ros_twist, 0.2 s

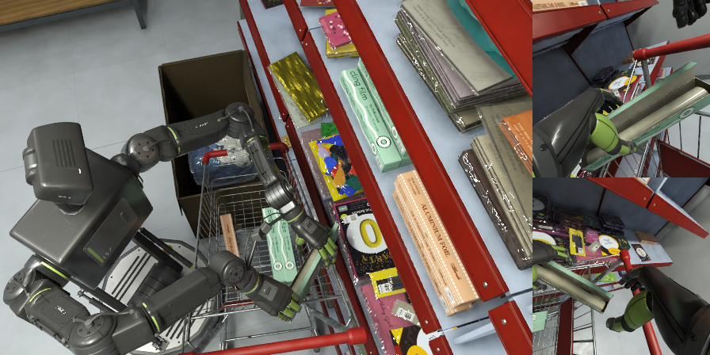R 554 78 1074, 2 11 -99, 100 4 2, 70, tips 15 4 125, 21 89 125, 4 89 125, -12 90 122, -27 92 108. L 579 247 955, 28 -27 -92, -95 3 -30, 76, tips 15 -1 124, 21 -92 126, 4 -93 125, -13 -93 122, -27 -93 108. Camera 683 -166 2256, -24 39 -89, 87 49 -2

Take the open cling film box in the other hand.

right_twist: {linear: {x: 0.039, y: 0.170, z: -0.131}, angular: {x: -0.02, y: 0.01, z: 0.05}}
right_gripper: {position: 0.070}
right_thumb: {thumb_x: 0.000, thumb_y: 0.000, thumb_z: 0.000}
right_index: {index_x: 0.000, index_y: 0.000, index_z: 0.000}
right_middle: {middle_x: 0.000, middle_y: 0.000, middle_z: 0.000}
right_ring: {ring_x: 0.000, ring_y: 0.000, ring_z: 0.000}
right_little: {little_x: 0.000, little_y: 0.000, little_z: 0.000}
left_twist: {linear: {x: -0.006, y: 0.057, z: 0.033}, angular: {x: -0.26, y: -0.61, z: 0.00}}
left_gripper: {position: 0.076}
left_thumb: {thumb_x: 0.000, thumb_y: 0.000, thumb_z: 0.000}
left_index: {index_x: 0.000, index_y: 0.000, index_z: 0.000}
left_middle: {middle_x: 0.000, middle_y: 0.000, middle_z: 0.000}
left_ring: {ring_x: 0.000, ring_y: 0.000, ring_z: 0.000}
left_little: {little_x: 0.000, little_y: 0.000, little_z: 0.000}
